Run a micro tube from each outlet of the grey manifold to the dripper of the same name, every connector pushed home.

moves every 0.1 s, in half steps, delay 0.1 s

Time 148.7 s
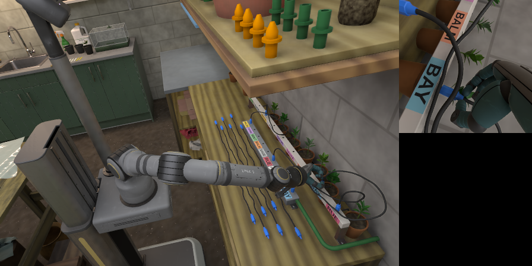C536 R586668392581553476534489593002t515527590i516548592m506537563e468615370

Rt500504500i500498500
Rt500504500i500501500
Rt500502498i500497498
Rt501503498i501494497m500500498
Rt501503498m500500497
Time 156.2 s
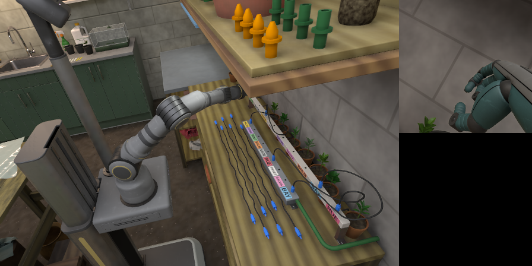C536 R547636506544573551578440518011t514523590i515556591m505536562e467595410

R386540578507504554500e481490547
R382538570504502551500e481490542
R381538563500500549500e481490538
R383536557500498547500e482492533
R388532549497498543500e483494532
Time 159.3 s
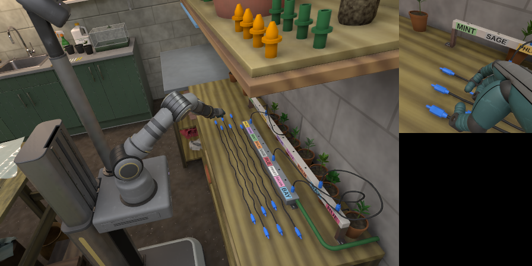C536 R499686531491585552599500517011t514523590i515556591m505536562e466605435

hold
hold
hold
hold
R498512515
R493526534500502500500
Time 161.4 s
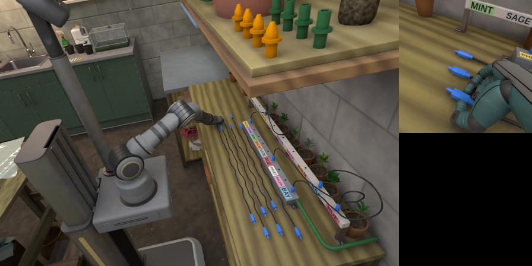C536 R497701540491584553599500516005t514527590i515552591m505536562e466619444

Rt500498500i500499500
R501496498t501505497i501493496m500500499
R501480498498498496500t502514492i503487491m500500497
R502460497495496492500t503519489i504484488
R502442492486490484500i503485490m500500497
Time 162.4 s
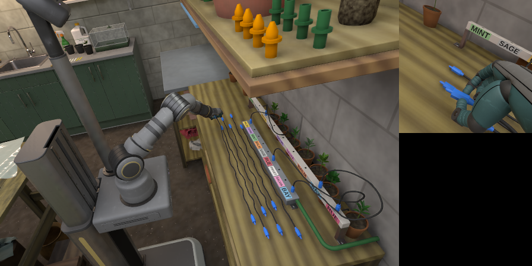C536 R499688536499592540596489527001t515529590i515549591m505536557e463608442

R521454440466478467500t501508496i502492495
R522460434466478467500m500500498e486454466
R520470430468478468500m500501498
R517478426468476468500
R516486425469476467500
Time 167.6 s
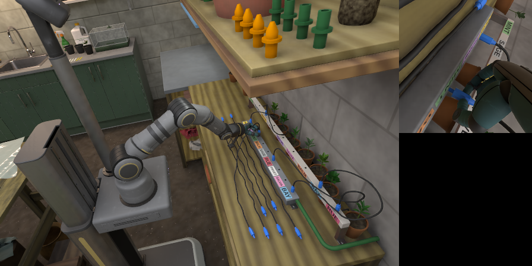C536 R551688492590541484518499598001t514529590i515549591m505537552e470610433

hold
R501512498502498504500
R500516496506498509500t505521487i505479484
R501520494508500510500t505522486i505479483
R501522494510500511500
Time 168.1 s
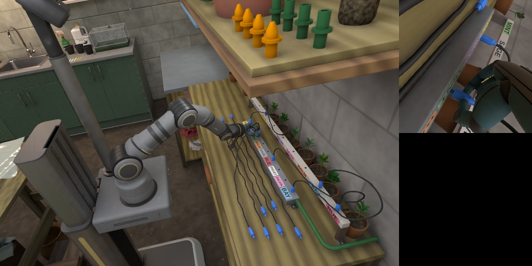C536 R551689492590542485518498598001t513529589i515549591m505537552e470610432

R500524496
R500526493t507522486
R500528493502500504500t506521485i505478483
R501524494
hold
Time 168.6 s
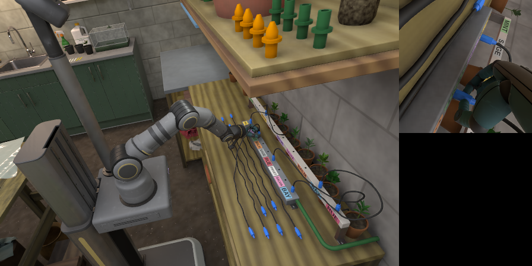C536 R552690491588546487518494598001t512530589i515549591m505537552e472611430

hold
hold
R499512497t504512494i503487493
R500504500t501500500i500499500
R500502500t500499500i500501500
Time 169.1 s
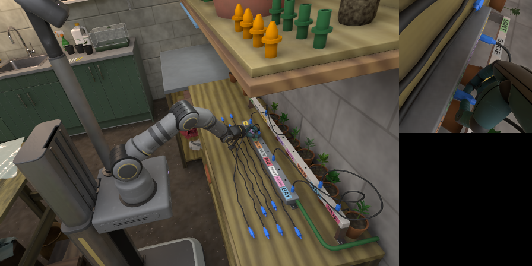C536 R551691491588546487518493598001t511530589i515549591m505537552e472612430

R500502500t500498500i500501500
R496500500t501498500i500501500
R490498501t501498500i500502500
R477494503t501495501i499505499m500499504e496488495
R462486505502500501500t502496501i499505500m500500505
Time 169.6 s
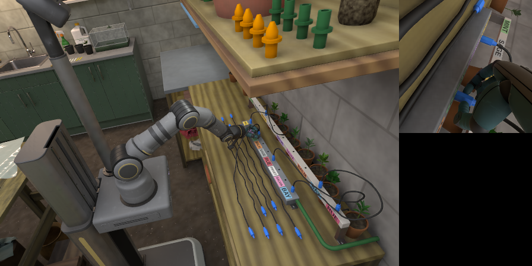C536 R551691492587547487518494598005t511527589i515552592m505537552e471611431

R439468505503500511500i499503500m500500506
R422450504505500519500t502499501m500500505
R421424499503500518500m500500505
R429406494502500513500
R438394490
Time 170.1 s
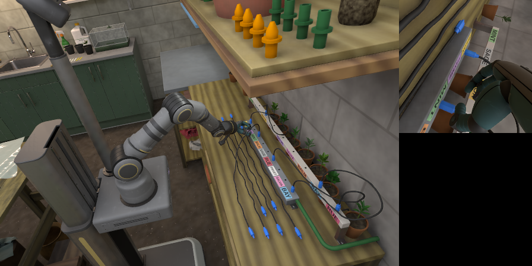C536 R539684493584553488518493598011t514523590i514556591m505537560e466601429

R442386488m500500501
R443384486
R443382486
R443382486
R442382488
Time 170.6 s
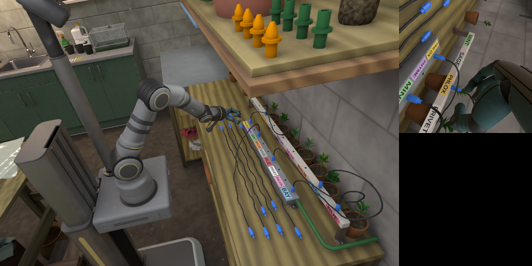C536 R527662491582555488518493598011t514523591i514556591m505537562e450583424

R445386487
R449394487
R457410490
R467428492
R480454495
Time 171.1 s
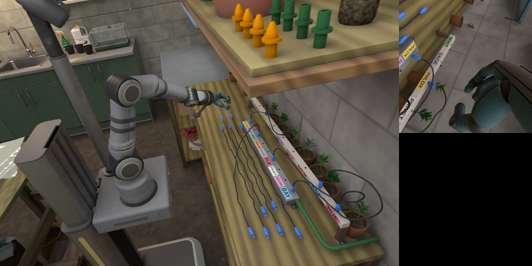C536 R516640489582555488518494598011t514523591i514556591m505537562e431574417

hold
hold
hold
hold
hold
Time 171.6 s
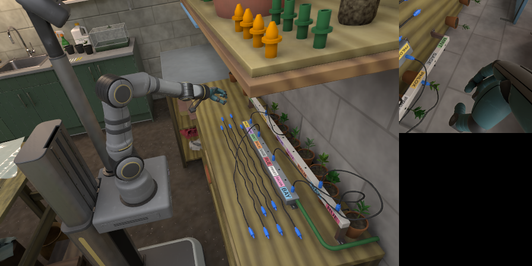C536 R513635489582556488519494598011t514523591i514556591m505537562e426573414

B500503500
B499510500
B499522500
B498533500
B498544500
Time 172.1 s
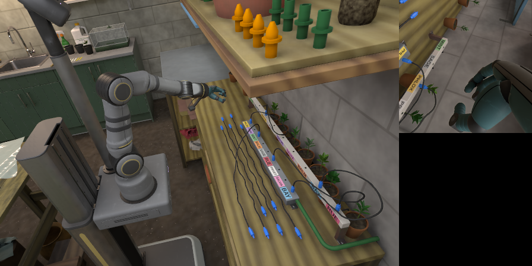C536 R512634494582556488519493598011t514523591i514556591m505537562e425573419

B497552500
B497558499
B496562499
B496565500
B496566500
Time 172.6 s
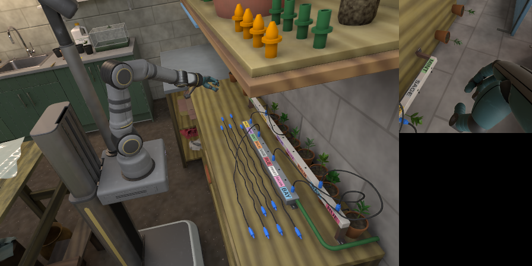C536 R505635524582556488519494598011t514523591i514556591m505537562e419573447

B497564500
B497560499
B497554499
R500498496 B497546500
B498536500
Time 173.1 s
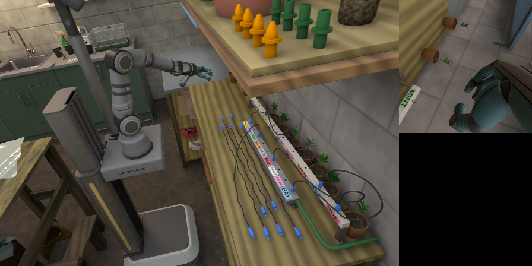C536 R498635556582555488519494598011t514523591i514556591m505537562e411573479

B498525500
B499514500
hold
hold
hold
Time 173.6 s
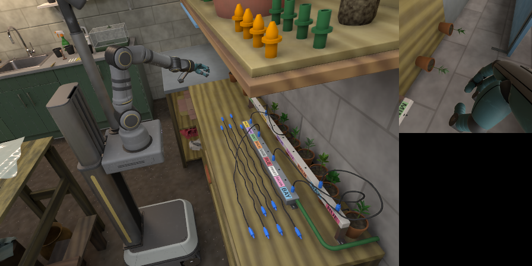C536 R496634565582555488519494598011t514523591i514556591m505537562e408573491

hold
hold
hold
hold
R504506470502504501500
R510512438502508504500
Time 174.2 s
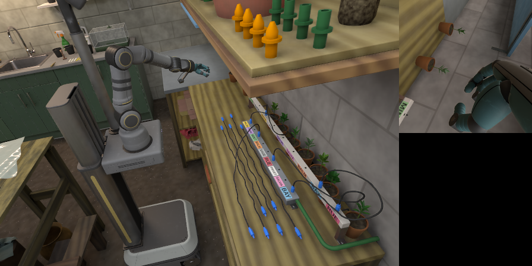C536 R496635565582555488519494598011t514523591i514556591m505537562e409573491

R516516402502514504500
R519516380503516507500
R522512365503518507500
R521508358505520508500
R522506354505520508500
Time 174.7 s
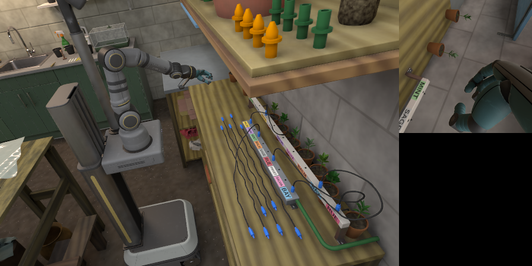C536 R499637544579558482528492596011t514523591i514556591m505537562e403572486

R520504353505520508500
R522502354505520508500
R523502352505520508500
R523502352505520508500
R523502359505520508500
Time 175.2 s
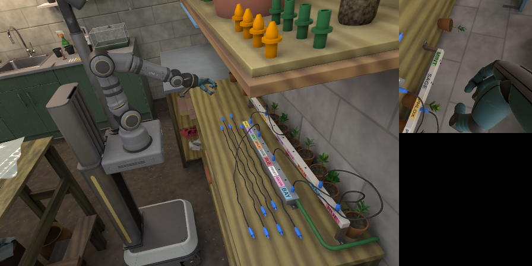C536 R502638515573563474541490591011t514523591i514556591m505537562e395572477

R516504397503516507500
R511502441
R506502475
hold
R503500495
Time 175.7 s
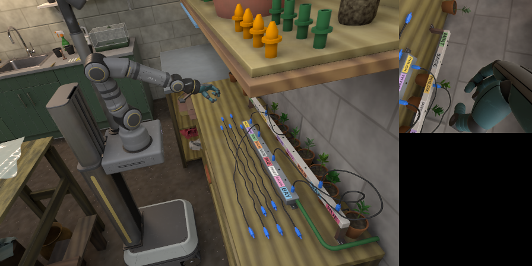C536 R504638500569565469548490587011t514523591i514556591m505537562e394573469

hold
hold
hold
R505500491499502502500
R517502473500510504500
R531502442499522509500
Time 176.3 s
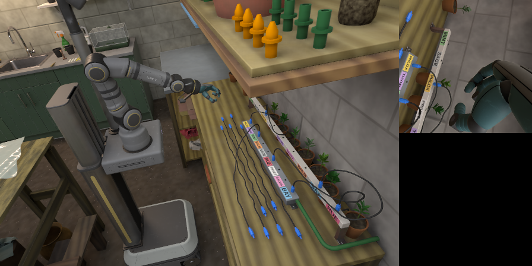C536 R504638499569566468549490587011t514523591i514556591m505537562e394573469

R547504404501534514500
R558504367501546517500
R564504331504556521500e557494549
R562502299505566522500
R557498274508570521500
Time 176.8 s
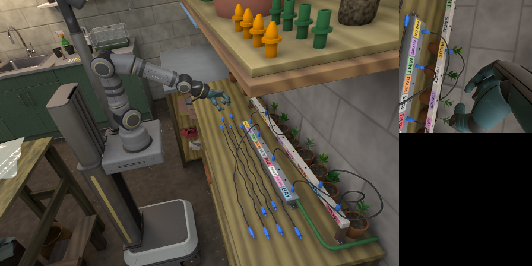C536 R513639475550573453572496570011t514523591i514556591m505537562e399572474

R546492256510572518500
R535486244512570515500
R524480243511564509500e631542512
R516478249510556504500e636556492
R512478263508544498500e634570469
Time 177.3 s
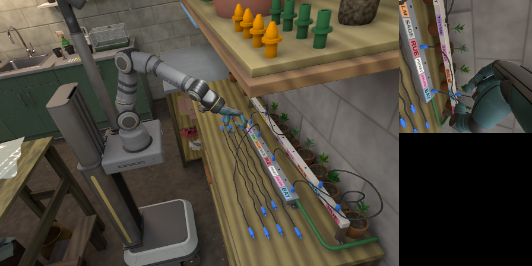C536 R519637426515581443596502529011t514523591i514556591m505537562e420575483

R509484283505532496500e624580447
R507494305501520494500e609588429
R507508328500508496500e592594416
R507524354500498496500e572598406
R508540380501488498500e551596405
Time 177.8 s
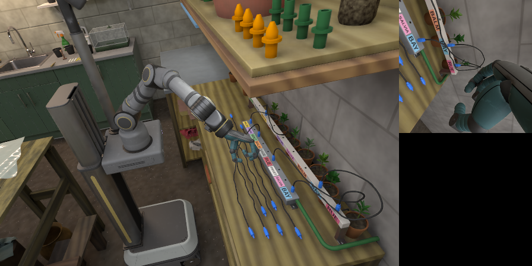C536 R519635386506583444599500511011t514523591i514556591m505537562e444590473

R505552407502482501500e535592409
R503558429503480502500e519582420
R503560450503480502500e510570431
R499554467504484500500e505554447
R499540478504488500500e500540462
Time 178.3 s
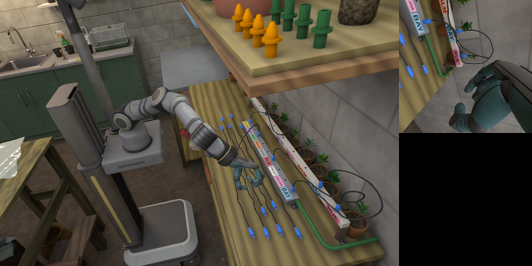C536 R520645369512584447598500522011t514523591i514556591m505537562e452608455

R497524489
R500512496502496501500
hold
hold
hold
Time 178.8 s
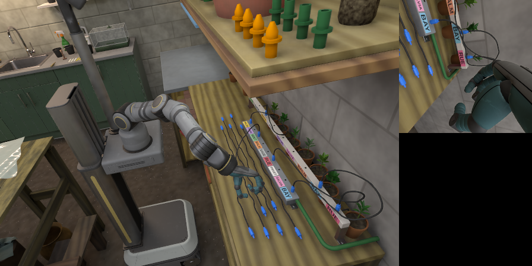C536 R520650367514585449596500526011t514523591i514556591m505537562e452613450

hold
hold
hold
R498500503
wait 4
R502522501
R502548501
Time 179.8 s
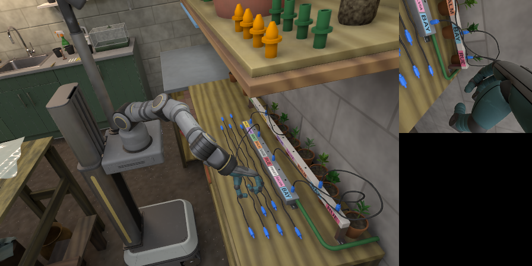C536 R520650367514585449597500526011t514523591i514556591m505537562e452613451

R502580501
R502602501
R500616500e515538502
R500622500e514546499
R500620500e511548497
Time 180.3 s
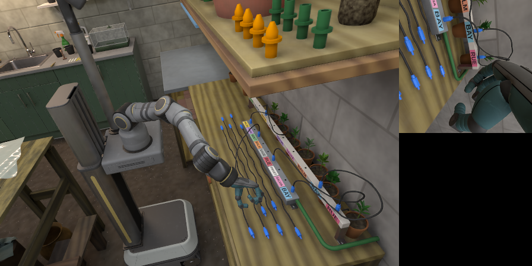C536 R520665367514585449596500526011t514523591i514556591m505537562e454617451

R500614500e509550494
R499598502
R497578501
R499550502
hold
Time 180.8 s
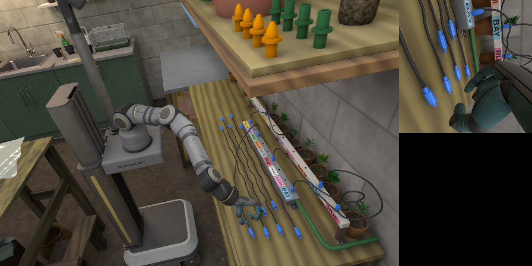C536 R520687367514585449597500526011t514523591i514556591m505537562e456626450

hold
hold
hold
R500526500495498497500
R501550498490498496500
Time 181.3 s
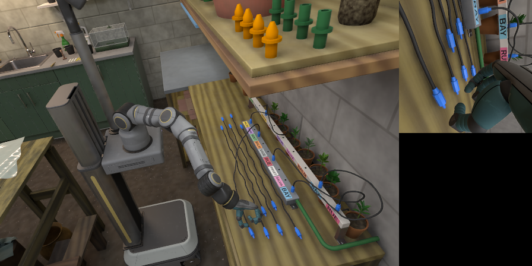C536 R520690367514585449597500526011t514523591i514556591m505537562e456628450

R501562498
R500556500
R500536500
hold
hold
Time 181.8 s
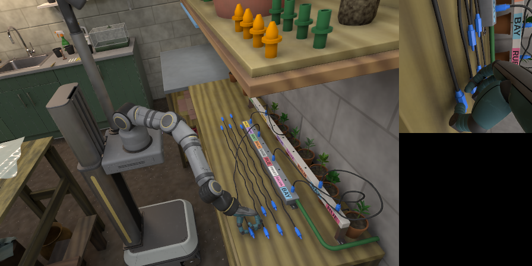C536 R520700367515582446596500527011t514523591i514556591m505537562e456632449

R500502500
hold
hold
R500500500497504498500t501503500i500497500
R500500500496506500500t501505500i501495500
R499500502496506500500
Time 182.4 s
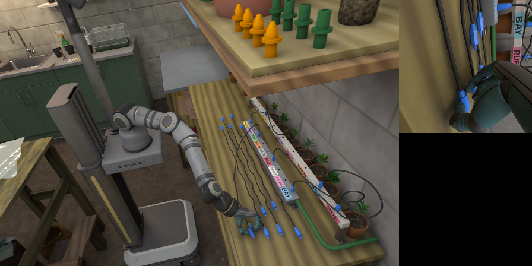C536 R520701367515582445597500526009t514524591i514555592m505537562e456633449

Ri500495500
R500498500i500495500
Rt500498500i500499500
Rt500504497i501494496m500500499
R500496500t502513492i503488491m500500497
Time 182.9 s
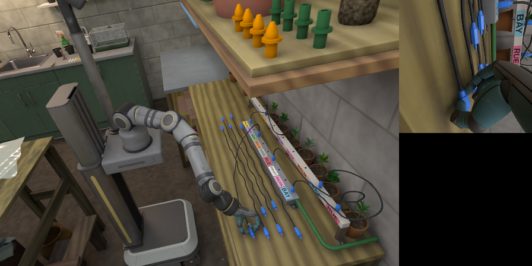C536 R520700367514581443597500524005t515526591i515550592m505537562e456632450

R501478503501500498500t502519489i504483489
R501454506505502496500t502517491i503484490m500500497
R503426518510506495500t501514493i503486492m500500497
R503406537519510493500t501509496i502490495e506436539
R505394561524514491500t501506498i501492497m500500497e508422556
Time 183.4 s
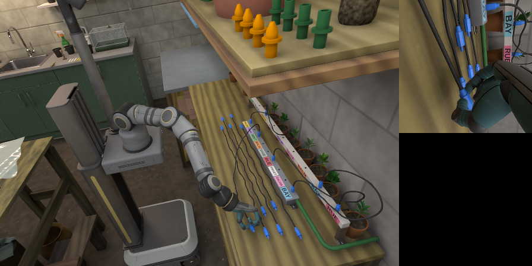C536 R520693368515583446597497522001t515529589i516549591m505537558e457628451

R507392584528516489500i501492496e504414573
R509394597531516488500t501509496i501490494m500500498
R509396604531516488500t502511495i502488493m500500498
R507398607531516488500t502513493i503486491m500500498
R508400608531516488500t502515492i503485490m500501498
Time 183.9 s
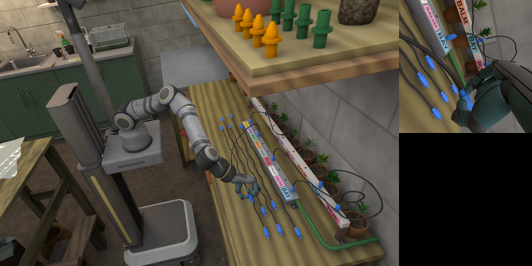C536 R522672386517590460598486510002t515528589i516548591m505537554e457611465

R508400608531516488500t502517491i503484489
R508402608531516488500t503518490i504483488e458430573
R507402607531516488500t503519490i504482487e453436569
R507402607533516488500e448440566
R507406610533516488500
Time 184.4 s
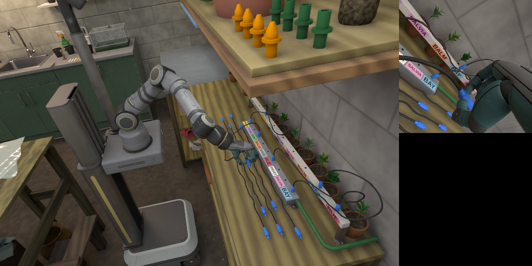C536 R524652408522595477597477495001t514529589i515548591m505538553e450595480

R504412615531516488500t503517491i504483489
R500428622531516488500t502513494i503486492m500500499
R493444630531516488500t502508497i502490495e418454560
R487464635531516488500e413458557
R482480639531516488500e410462551
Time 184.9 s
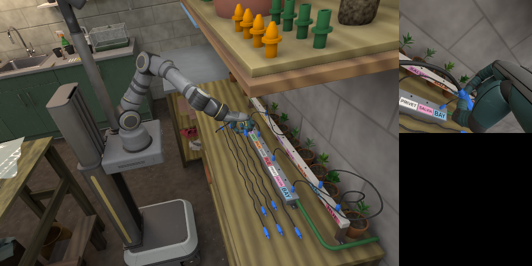C536 R525637433529596495593471479002t514528590i515549592m505538552e436584493

R480492643531516488500e407466544
R479500645531516488500e410474539
R478504646532516489500e414484541
R478504646531516488500e421496548
R477502645531516488500e427506558
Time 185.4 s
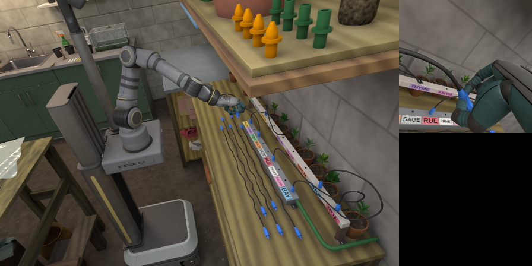C536 R522635462538592511587469462002t515528590i516548592m505538552e419578503

R477502645531516488500e430516565
R477502645531514488500e431524566
R478502646532514487500e433528562
R484506645532516487500e441532558
R491514645531516488500e455534554
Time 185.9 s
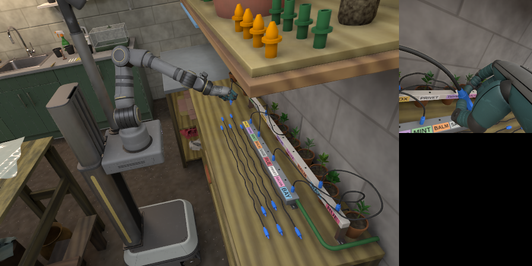C536 R518636491548584524579471446002t515528590i516548592m505538552e405581515

R507526641531516488500e475548564
R522538636531516488500e494574583
R539556627531516488500e517584583
R552568619531516488500t502511495i502488492m500500501e537570562
R559572614532516487500t502513494i502487491e543588564
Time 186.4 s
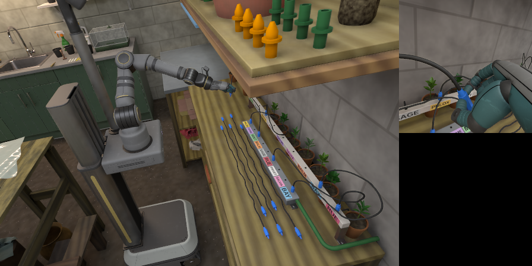C536 R522642519558574534570477432002t515528590i516548592m505538552e400592529

R563572611533516488500t503515493i503485490
R565572612532516487500t503516491i503484488
R567574609532516487500t503518490i503482487
R573572606532516487500t503519489i504482486
R579570600532516489500t503519490
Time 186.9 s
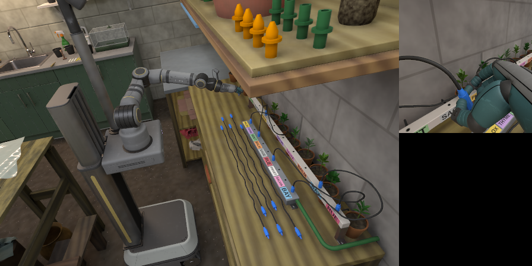C536 R535655542569560542560486421001t515529590i515548591m505538553e408620544

R585564595531516488500
R586556586528514489500
R575546569524512491500
R562534552519508493500
R539520531
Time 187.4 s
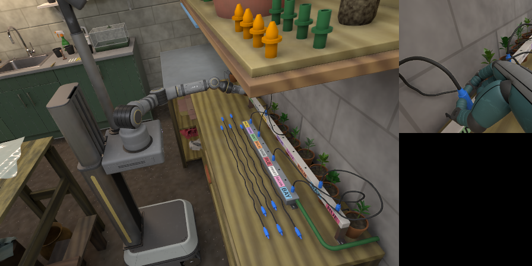C536 R552666559577547544551497414001t515529590i516548591m505538553e424648541

hold
Rt502514493i503484489m500500499
Rt501510496i502488493
Rt501507497i501490494
hold
